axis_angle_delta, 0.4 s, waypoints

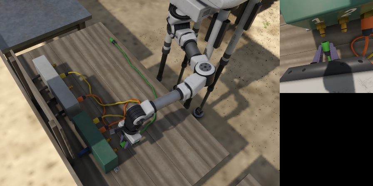R 806 305 68, 24 -1 -97, 1 -100 1, 22. Base. Camera 1081 673 1133, -39 -43 -82, -79 60 6

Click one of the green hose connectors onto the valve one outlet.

position: 0.9 0.1 0.1; rotation: 0.29 -0.85 -0.44 0.4; gripper: 0.0
base: -0.1 0.0 0.0
